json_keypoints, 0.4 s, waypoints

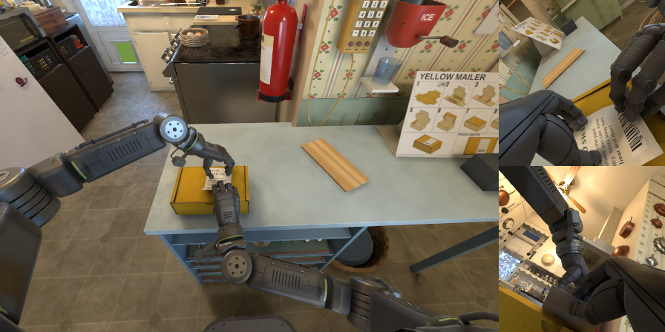R 458 79 898, 89 26 -36, 39 -5 92, 1, tips 13 32 105, 18 44 105, 4 46 105, -11 39 100, -23 43 91. L 526 75 882, -8 -2 -100, -23 97 0, 36, tips 13 -15 104, 17 -64 106, 4 -62 104, -10 -64 102, -23 -66 92. Base. Head -3 48. Camera 140 7 1350, 66 -4 -75, -5 -100 1
{"right": {"points": [350.8, 47.8, 941.5, 454.2, 79.1, 888.2, 462.2, 78.2, 907.2], "thumb": [12.5, 32.0, 104.8], "index": [18.2, 44.3, 104.9], "middle": [4.4, 46.3, 104.6], "ring": [-11.5, 39.1, 99.5], "little": [-22.9, 42.7, 90.9]}, "left": {"points": [535.4, 77.1, 1001.8, 519.2, 101.9, 882.3, 531.9, 47.6, 882.3], "thumb": [13.0, -14.6, 104.4], "index": [17.5, -63.7, 105.6], "middle": [3.9, -62.3, 104.1], "ring": [-10.2, -63.7, 102.3], "little": [-23.0, -65.6, 91.7]}, "base": [0.0, 0.0, 0.000], "head": [-0.048, 0.837]}

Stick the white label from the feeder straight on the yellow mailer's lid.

{"right": {"points": [320.7, 44.1, 951.5, 421.6, 75.9, 892.6, 434.4, 74.3, 922.9], "thumb": [12.9, 27.3, 104.1], "index": [18.2, 50.4, 105.3], "middle": [3.4, 50.7, 105.5], "ring": [-12.2, 49.8, 101.0], "little": [-24.2, 52.3, 91.9]}, "left": {"points": [535.3, 79.0, 996.1, 518.4, 104.3, 876.5, 531.4, 48.5, 876.6], "thumb": [12.4, -15.2, 104.5], "index": [17.4, -63.7, 105.5], "middle": [3.0, -66.4, 106.4], "ring": [-10.3, -64.0, 102.4], "little": [-23.1, -65.8, 91.7]}, "base": [-0.6, 0.7, 0.001]}
